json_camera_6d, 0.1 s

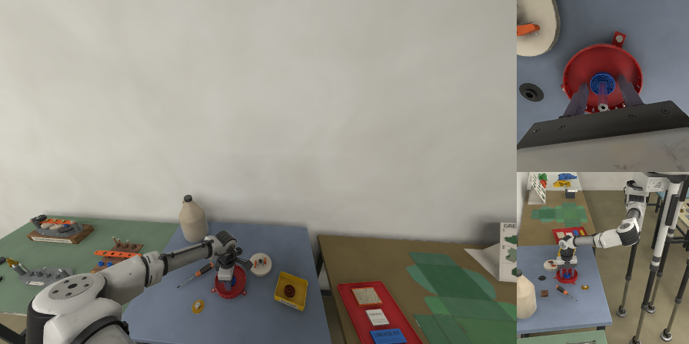R -115 439 703, 0 87 49, -5 49 -87, 54. Base. Camera 748, 0 -87 -49
{"arm": {"position": [-0.115, 0.439, 0.703], "rotation": [0.998, 0.025, -0.049, -0.055, 0.488, -0.871], "gripper": 0.054}, "base": [0.000, 0.000, 0.000]}

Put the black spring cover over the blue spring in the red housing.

{"arm": {"position": [-0.115, 0.434, 0.700], "rotation": [0.998, 0.025, -0.049, -0.055, 0.488, -0.871], "gripper": 0.054}, "base": [0.000, 0.000, 0.000]}
